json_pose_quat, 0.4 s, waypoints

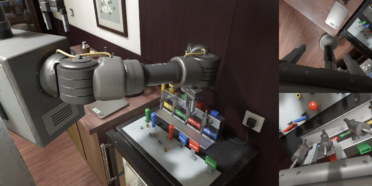R 587 -406 171, 0 0 -100, 61 79 0, 42. L 383 186 559, 0 0 -100, 0 -100 0, 110. Base. Camera -228 -616 766, 72 45 -53, 50 -86 -4
{"right": {"position": [0.587, -0.406, 0.171], "rotation": [0.001, 0.320, 0.947, -0.002], "gripper": 0.042}, "left": {"position": [0.383, 0.186, 0.559], "rotation": [0.000, 1.000, 0.000, 0.000], "gripper": 0.110}, "base": [0.000, 0.000, 0.000]}

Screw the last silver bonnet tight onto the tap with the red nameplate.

{"right": {"position": [0.587, -0.407, 0.172], "rotation": [0.000, 0.251, 0.968, 0.000], "gripper": 0.041}, "left": {"position": [0.384, 0.185, 0.559]}}
